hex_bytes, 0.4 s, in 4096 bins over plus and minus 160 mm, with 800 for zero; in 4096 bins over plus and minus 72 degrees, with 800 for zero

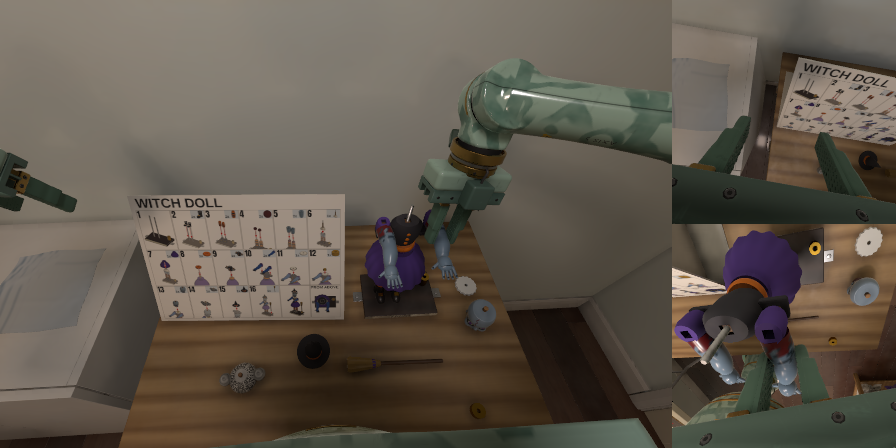R 171 391 282, -13 95 -28, 98 17 11, 24. L -416 308 278, 2 94 34, 100 -1 -3, 68. Base. Head -3 52. Camera 682, 0 79 61, 100 0 0

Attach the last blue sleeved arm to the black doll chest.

82B81E89D800800800FFF80080080080080080060D800800800800800
